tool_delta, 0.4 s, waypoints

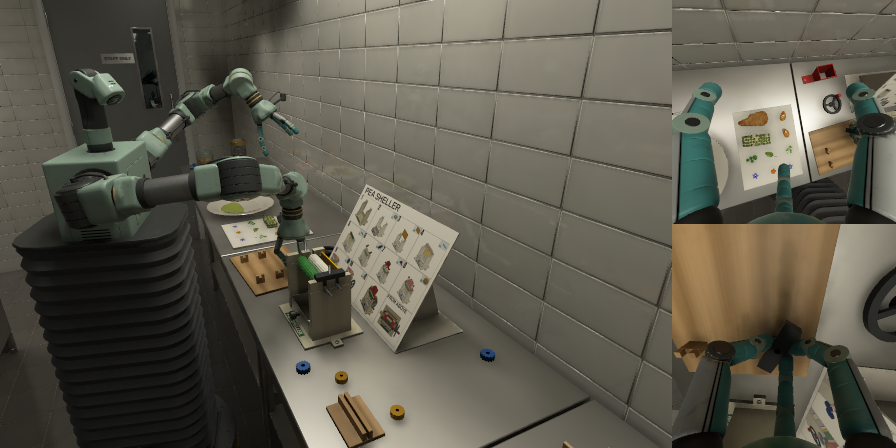R -134 582 1158, 0 100 -1, 100 0 3, 16, tips 0 -22 146, 9 9 144, -10 9 143. L -194 271 1536, 57 82 -2, 60 -44 -67, 142, tips 0 82 147, 71 -41 147, -71 -41 147. Base. Camera 618, -1 37 93, 100 2 0

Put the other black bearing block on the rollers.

R500499475500500500485t500511495i496490496m502493498 L500500500 B500500500
